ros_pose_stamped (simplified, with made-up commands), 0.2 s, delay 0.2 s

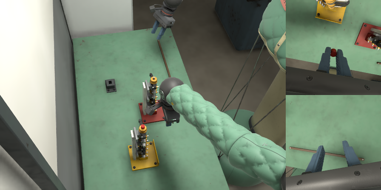R 563 -353 940, 40 14 -91, 34 -94 0, 42. L 642 184 983, 0 0 -100, 0 -100 0, 14. Base. Camera 856 728 1981, -12 -56 -82, -98 20 0
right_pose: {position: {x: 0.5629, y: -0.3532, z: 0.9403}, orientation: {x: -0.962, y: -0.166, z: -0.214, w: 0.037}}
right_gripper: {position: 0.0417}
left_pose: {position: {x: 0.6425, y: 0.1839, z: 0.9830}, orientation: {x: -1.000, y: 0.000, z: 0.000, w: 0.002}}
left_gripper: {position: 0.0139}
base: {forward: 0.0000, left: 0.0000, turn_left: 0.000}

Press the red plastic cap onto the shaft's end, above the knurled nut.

right_pose: {position: {x: 0.5627, y: -0.3533, z: 0.9408}, orientation: {x: -0.962, y: -0.165, z: -0.214, w: 0.037}}
left_pose: {position: {x: 0.6487, y: 0.0764, z: 1.0401}, orientation: {x: -1.000, y: 0.001, z: 0.001, w: 0.002}}
left_gripper: {position: 0.0000}
base: {forward: -0.0001, left: 0.0000, turn_left: 0.000}
